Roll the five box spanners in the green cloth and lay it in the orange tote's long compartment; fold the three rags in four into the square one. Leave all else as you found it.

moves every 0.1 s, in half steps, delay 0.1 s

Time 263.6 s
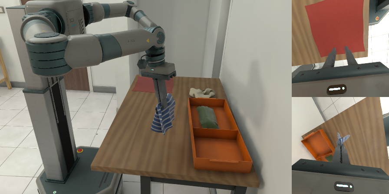C527 R516607438517598498423515563003e437540388 L513639625499600495401500514036e464542691

R544496479492468492500
R544496477492468492500
R544496477492468492500
R544496477492468492500
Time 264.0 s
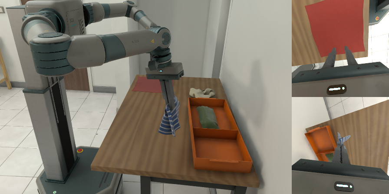C527 R523607435521598497414520548003e438540389 L513639625499600495401500514036e464542691

R544496477490468492500
R544496477490468492500e516494508
R544496479490468492500
R540496480490470492500
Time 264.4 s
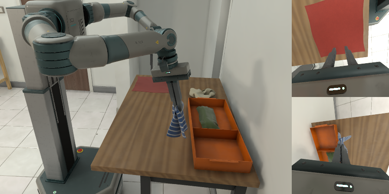C527 R531607431526597497408525531003e440540390 L513639625499600495401500514036e464542691

R537496481492474492500
R531496484492478494500
R523496486495484495500
R515496492495490497500
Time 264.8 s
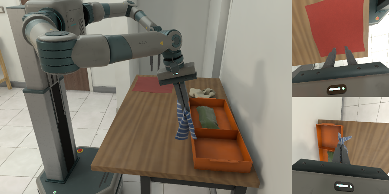C527 R537607429529596496406530516003e442540391 L513639625499600495401500514036e464542691

hold
hold
hold
hold
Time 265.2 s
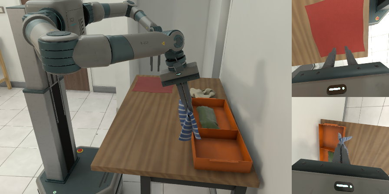C527 R538606428530595495406531513003e442540391 L513639625499600495401500514036e464542691

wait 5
R492502502502498500500
R487508505502498501500
R479518507501496504500
R473524507
R467532508499498506500
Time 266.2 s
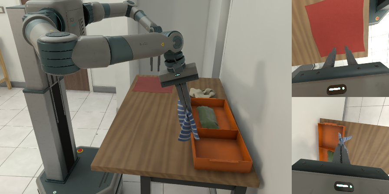C527 R537608429529596497405530512003e441541390 L513639625499600495401500514036e464542691

R465536508502498508500
R465542510502498508500
R469548509502498508500
R477552508500498508500
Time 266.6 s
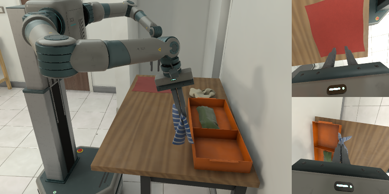C527 R532614430526597497404526511003e440543390 L513639625499600495401500514036e464542691

R487554507500496508500
R501554504
R515550501499498504500
R530540497e536510522
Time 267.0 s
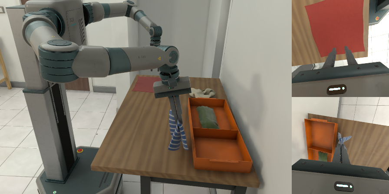C527 R530623431522598498403522510003e442547391 L513639625499600495401500514036e464542691

R542528496500498502500e539508526
R552514494
R556508493
R558506492
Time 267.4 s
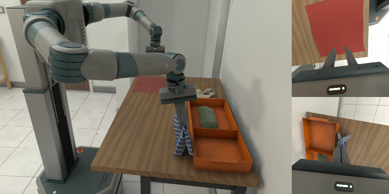C527 R537627430520598498403520509003e448548395 L513639625499600495401500514036e464541691

R558506492
R557504490
R558506492
R557508490
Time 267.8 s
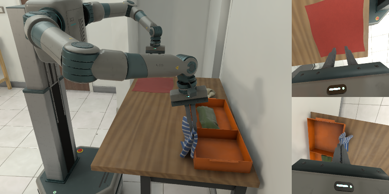C527 R546629429520598498403520509003e454549400 L513639625499600495401500514036e464541691

R558514492
R556518493499500496500
R553522491
R552526492
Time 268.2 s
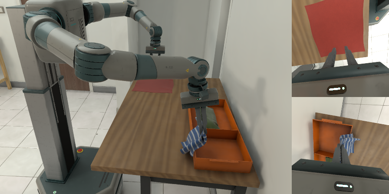C527 R555631428520598498403520509003e461552406 L513639625499600495401500514036e464541691

R550528492499500496500
R550528492
R550528492497500495500
R548526495e539516550
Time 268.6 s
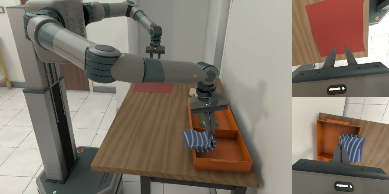C527 R564636426522598498403522509003e467555412 L513639625499600495401500514036e464541691

R542524494
R534520494499500496500
R526512496
R514508497
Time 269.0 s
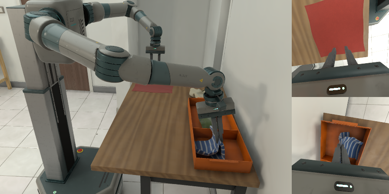C527 R571640425523597497403523509003e471557418 L513639625499600495401500514036e464542691

hold
R501500498
hold
hold
